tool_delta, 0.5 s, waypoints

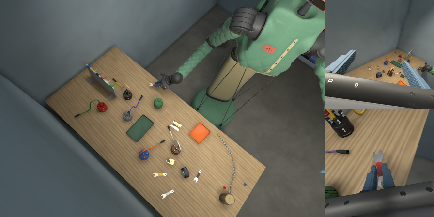R 57 1395 772, -72 68 9, 12 0 99, 13. L 785 843 -1, -100 7 2, 3 6 100, 110. Camera 2239, 7 93 37, 100 -8 0

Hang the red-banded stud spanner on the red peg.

R649488481511498539487 L500500500
